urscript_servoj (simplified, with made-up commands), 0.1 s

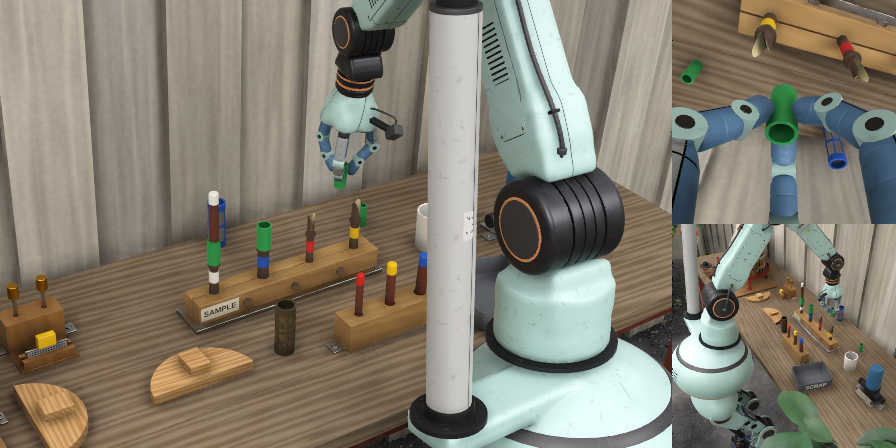R joints 5 22 109 3 34 -82, 477 -38 196, 13 1 -99, 25 97 4, 15, tips 0 -17 146, 13 7 146, -13 7 145. Torso joints 270. Base. Camera -810 903 1046, 69 -50 -51, -56 -83 5
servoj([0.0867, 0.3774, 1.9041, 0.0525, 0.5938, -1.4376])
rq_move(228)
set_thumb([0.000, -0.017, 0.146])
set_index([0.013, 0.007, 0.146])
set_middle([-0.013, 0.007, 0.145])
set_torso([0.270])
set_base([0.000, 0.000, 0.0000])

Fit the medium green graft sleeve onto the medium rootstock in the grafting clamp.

servoj([0.1331, 0.3764, 1.9363, 0.0645, 0.5686, -1.4937])
rq_move(255)
set_thumb([0.000, -0.007, 0.141])
set_index([0.000, 0.000, 0.138])
set_middle([-0.002, 0.001, 0.139])
